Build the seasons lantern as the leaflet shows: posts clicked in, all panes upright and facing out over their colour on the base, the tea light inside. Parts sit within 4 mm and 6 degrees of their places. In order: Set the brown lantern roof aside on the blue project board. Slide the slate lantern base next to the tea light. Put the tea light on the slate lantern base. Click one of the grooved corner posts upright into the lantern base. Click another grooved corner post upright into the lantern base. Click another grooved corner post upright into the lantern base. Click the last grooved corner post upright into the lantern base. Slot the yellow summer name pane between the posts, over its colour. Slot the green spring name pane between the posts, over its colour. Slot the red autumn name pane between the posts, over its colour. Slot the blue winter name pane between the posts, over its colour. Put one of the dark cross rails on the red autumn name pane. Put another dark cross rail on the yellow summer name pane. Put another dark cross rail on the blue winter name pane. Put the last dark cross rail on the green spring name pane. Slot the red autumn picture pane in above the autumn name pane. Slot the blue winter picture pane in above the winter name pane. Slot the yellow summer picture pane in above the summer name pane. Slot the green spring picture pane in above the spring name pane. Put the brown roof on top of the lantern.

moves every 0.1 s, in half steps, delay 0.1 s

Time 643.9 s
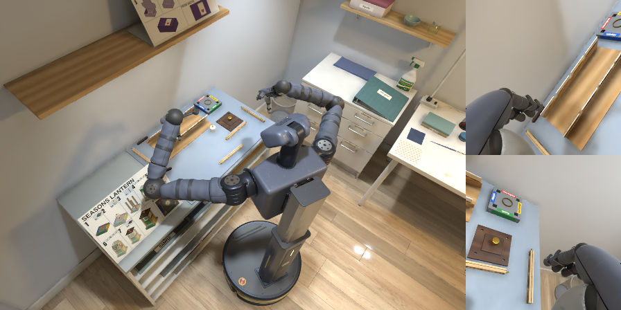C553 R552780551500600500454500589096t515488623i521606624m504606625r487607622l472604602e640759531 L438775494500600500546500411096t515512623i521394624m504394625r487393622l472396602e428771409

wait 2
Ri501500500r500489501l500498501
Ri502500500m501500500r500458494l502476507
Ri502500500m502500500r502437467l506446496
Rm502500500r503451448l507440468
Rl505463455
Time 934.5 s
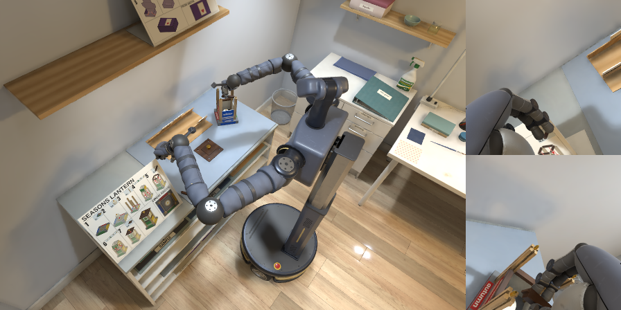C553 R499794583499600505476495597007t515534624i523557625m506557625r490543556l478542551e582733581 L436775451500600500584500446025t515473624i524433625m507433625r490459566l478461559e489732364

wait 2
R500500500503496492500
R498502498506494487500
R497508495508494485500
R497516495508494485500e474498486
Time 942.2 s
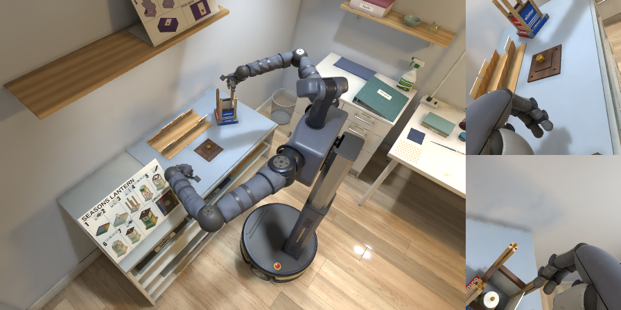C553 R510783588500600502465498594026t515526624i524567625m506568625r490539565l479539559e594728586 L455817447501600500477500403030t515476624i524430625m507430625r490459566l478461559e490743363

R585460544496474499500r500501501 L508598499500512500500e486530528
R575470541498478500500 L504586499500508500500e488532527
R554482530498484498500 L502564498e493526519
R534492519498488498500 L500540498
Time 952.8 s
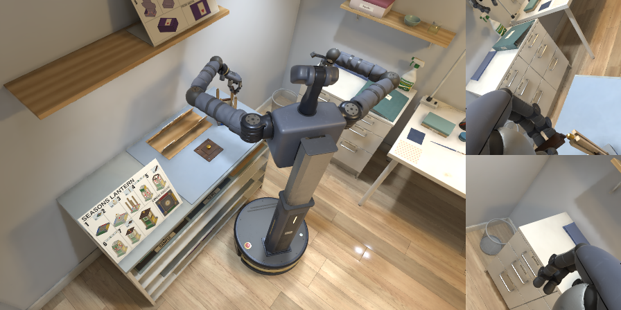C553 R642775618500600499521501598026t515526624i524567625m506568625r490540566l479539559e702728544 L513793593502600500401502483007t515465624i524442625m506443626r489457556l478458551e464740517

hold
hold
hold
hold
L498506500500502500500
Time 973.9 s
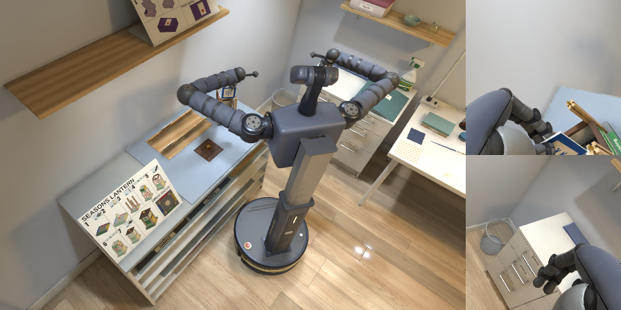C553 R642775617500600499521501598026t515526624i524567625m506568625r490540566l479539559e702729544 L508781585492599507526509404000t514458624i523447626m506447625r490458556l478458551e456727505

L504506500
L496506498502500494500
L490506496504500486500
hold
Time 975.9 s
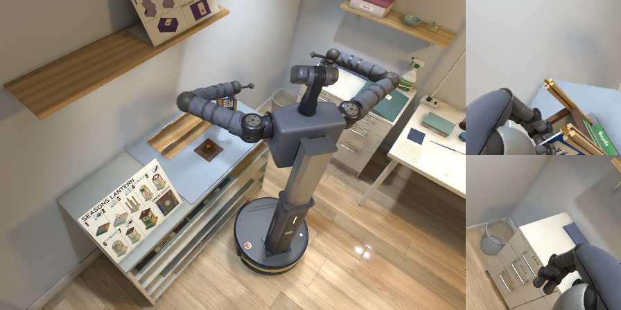C553 R642775617500600499521501598026t515526624i524567625m506568625r490540566l479539559e702728544 L507801584499600509527509404000t515459624i524447626m507446625r490457556l478458551e455737504

hold
Lt503487495
hold
Lt502490497i498507498m499504498
L500498500t500497499i499502499m500501499
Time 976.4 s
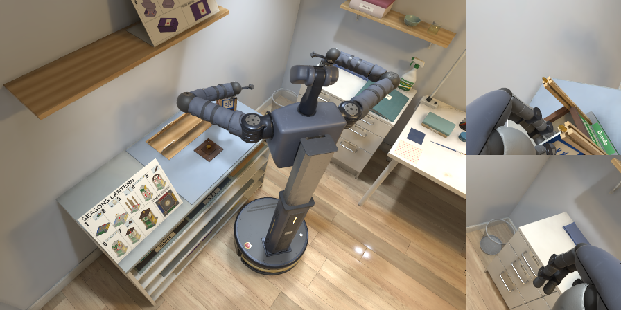C553 R642775618500600499521501598026t515526624i524567625m506568625r490540566l479539559e702728544 L507803584499600509527509404000t515459624i525447625m507446625r490457556l478458551e455737504

L500496500t500501500i500499500m500499500
Lt500502500i500498500m500498500
L500494500t500503500i500497500m500497500
L500488500t500504500i500496500m500496500
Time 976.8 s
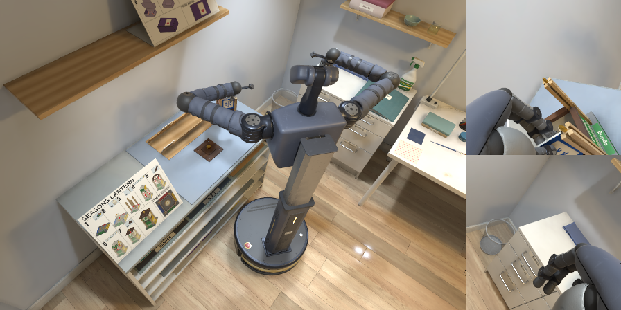C553 R642775617500600499521501598026t515526624i524567625m506568625r490540566l479539559e702728544 L507802584499600509527509404001t515461625i525445626m506444625r490457556l478458551e455737504

L500480500t500511500i500489500m500489500r500501502l500502504
L500462498m500491500r500502506l500501503
L500444498i499493500r500501504l501502506
L500430500l501500503
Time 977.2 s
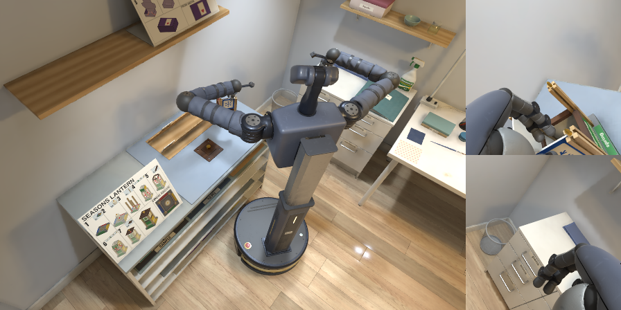C553 R642775618500600499521501598026t515526624i524567625m506568625r490540566l479539559e702728544 L507799584499600509527509404016t515469625i525438626m506436625r490458558l478459553e455735503

L502428500r500500502l500500503e500462494
L500438500l500500502
L500456500r500500502
L500478500r500500502
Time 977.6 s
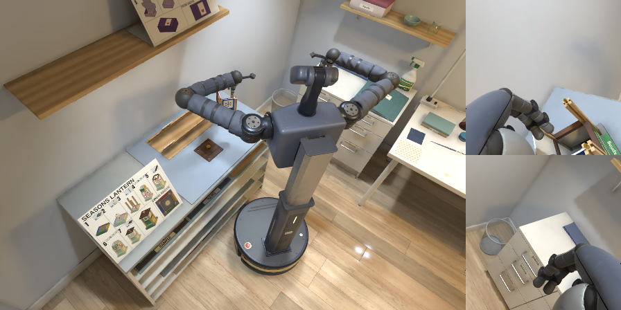C553 R642775617500600499521501598026t515526624i524567625m506568625r490540566l479539559e702729544 L507783584499600509527509404025t515473625i524434626m506433625r490459562l478460557e454729502

Lr500500502l501500501
Lr500500502
hold
Lr500501501l500501501
Lr500501501 B500500503
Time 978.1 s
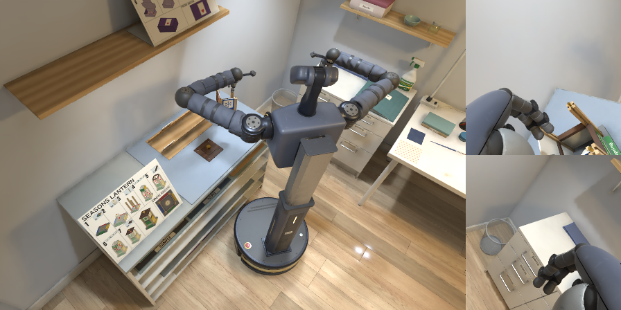C553 R642775618500600499521501598026t515526624i524567625m506568625r490540566l479539559e702729544 L507781584499600509527509404025t515473625i524434626m506433625r490459565l479460559e454728502

B500500510
B500500518
B500500525
R496500500 L496500498 B500500531
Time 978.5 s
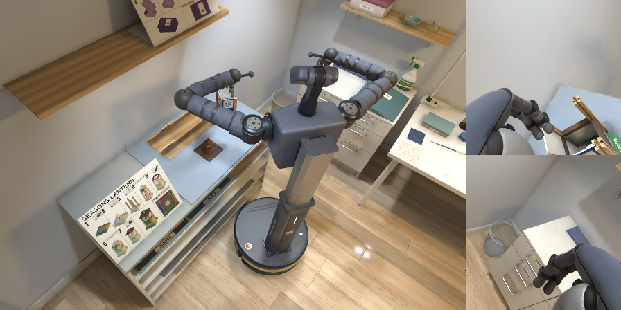C553 R637775619500600499518501598026t515526624i524567625m506568625r490540566l479539559e699729547 L503781582498600509530509405025t515473625i524434626m506433625r490460566l478461560e453728498

B500500537
B500500544
R498498500 B500500550
L498500500 B500500555
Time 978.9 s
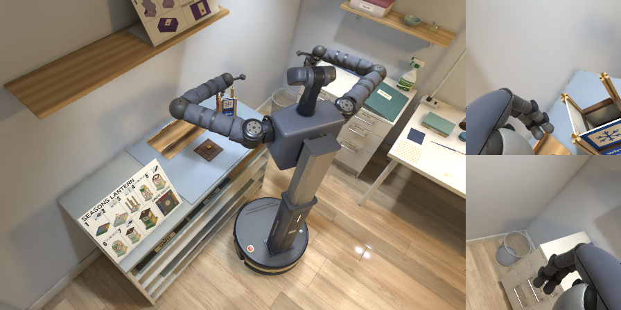C553 R618775624500600499506501600026t515526624i524567625m506568625r490540566l479539559e690729558 L490781571498600509541509409025t515473625i524434626m506433625r490460566l478461560e450728483

B500500560
L498500498 B500500565
B500500570
B500500574
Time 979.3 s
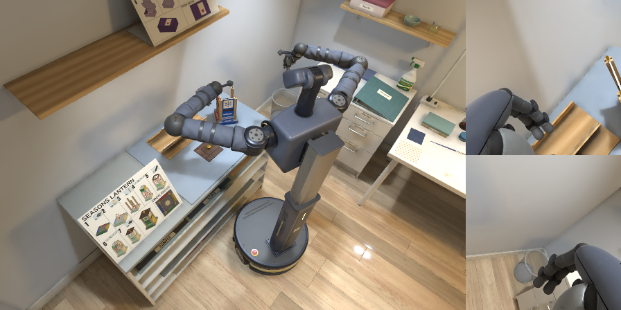C553 R587775627500600499488501599026t515526624i524567625m506568625r490540566l479539559e671729575 L471781551496600508557509418025t515473625i524434626m506433625r490460566l478461560e448728459

R498500499 B500500577
L499500497 B500500580
B500500583
B500500585
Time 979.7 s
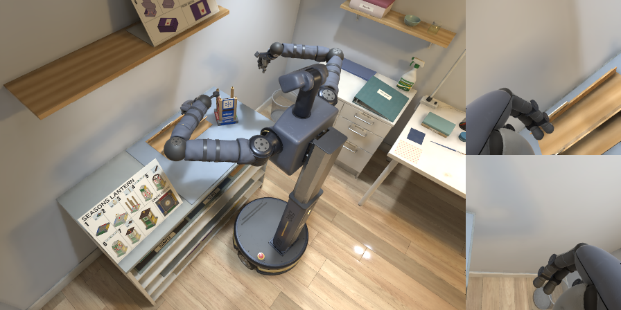C553 R549775623500600499465501594026t515526624i524567625m506568625r490540566l479539559e643729591 L454781522494600507574509434025t515473625i524434626m506433625r490460566l478461560e453728427

B500500586
B500500586
B500500586
B500500586
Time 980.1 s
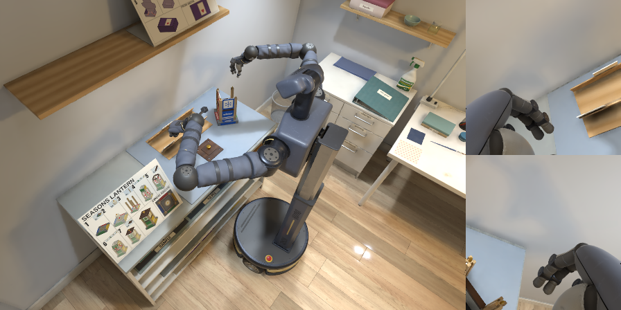C553 R509775608501600499443501582026t515526624i524567625m506568625r490540566l479539559e608729601 L443781486493600505589509455025t515473625i524434626m506433625r490460566l478461560e466728394

B500500585
B500500583
B500500581
B500500578
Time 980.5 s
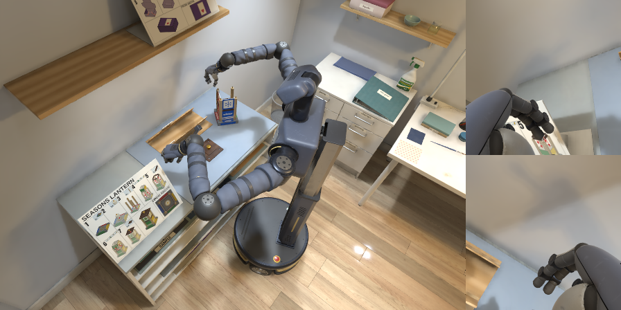C553 R476775584501600500424501565026t515526624i524567625m506568625r490540566l479539559e573729601 L441781449492600503597509478025t515473625i524434626m506433625r490460566l478461560e487728366

B500500574
B500500570
L501498502 B500500566
B500500562
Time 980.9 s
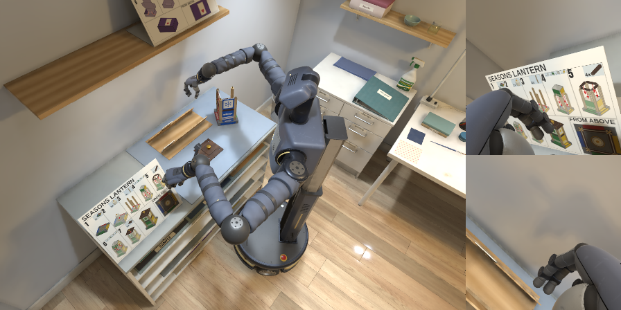C553 R452775556501600500412501547026t515526624i524567625m506568625r490540566l479539559e542729595 L448781418491600502600509500025t515473625i524434626m506433625r490460566l478461560e510728346

R502500501 B500500556
B500500550
B500500544
L500500502 B500500538
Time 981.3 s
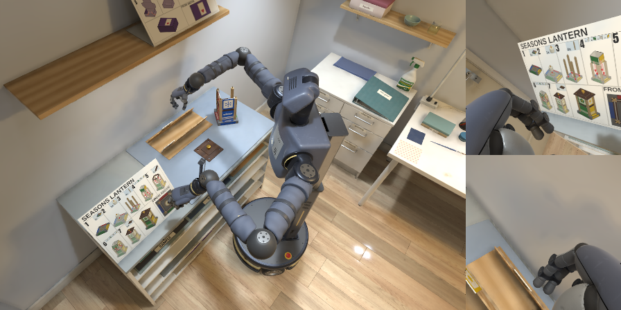C553 R438775533501600500405501532026t515526624i524567625m506568625r490540566l479539559e520729585 L456781396491600500598509516025t515473625i524434626m506433625r490460566l478461560e531728335

B500500532
R500500502 L498500502 B500500525
B500500518
R502500504 B500500510
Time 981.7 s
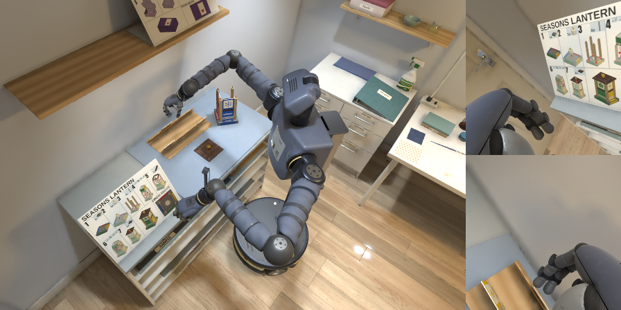C553 R433775520501600500403501524026t515526624i524567625m506568625r490540566l479539559e509729578 L463781384491600499596509525025t515473625i524434626m506433625r490460566l478461560e544728330

L500500504
hold
hold
hold
